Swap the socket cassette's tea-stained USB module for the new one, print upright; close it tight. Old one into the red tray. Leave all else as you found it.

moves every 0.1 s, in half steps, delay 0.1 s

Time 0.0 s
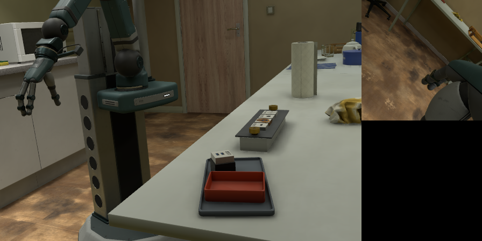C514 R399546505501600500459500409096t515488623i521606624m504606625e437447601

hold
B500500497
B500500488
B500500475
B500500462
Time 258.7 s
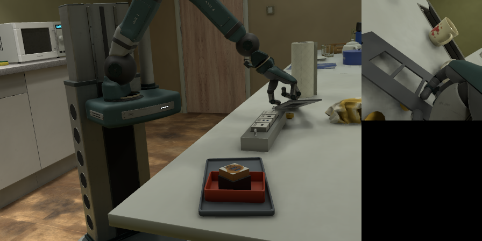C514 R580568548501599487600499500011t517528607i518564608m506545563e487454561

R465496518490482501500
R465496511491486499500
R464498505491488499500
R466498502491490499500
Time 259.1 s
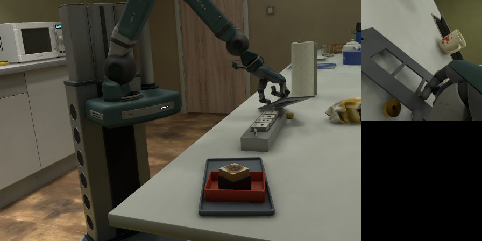C514 R573567551503598480599500512011t517528607i518564608m506545563e482452562

R465498499491490499500
R466498498491490499500
R466500498493492500500
R472498499494494498500
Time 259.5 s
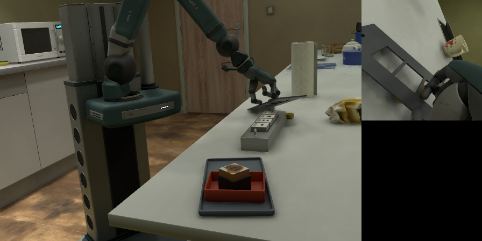C514 R566567550505597474598500519012t517528608i518564608m506545563e477450563

R478498498496494500500
R487498499496496500500
hold
hold
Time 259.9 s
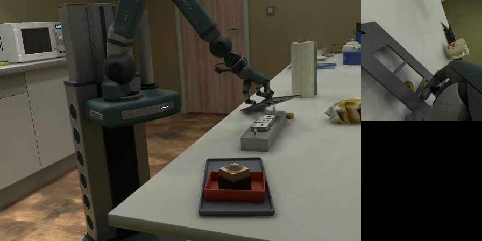C514 R563567550506596472597500522012t517528608i518564608m506545563e475449563

hold
R500506500502502501500
R500512500503504499500
R498514499503504499500
R498514499503504499500
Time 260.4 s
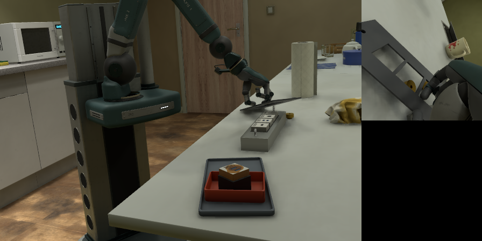C514 R563569550506596473598500521012t517528608i518564608m506545563e477449563

R498514499504504500500
R500514500
R500508500502502501500
Rt499508497i502489494
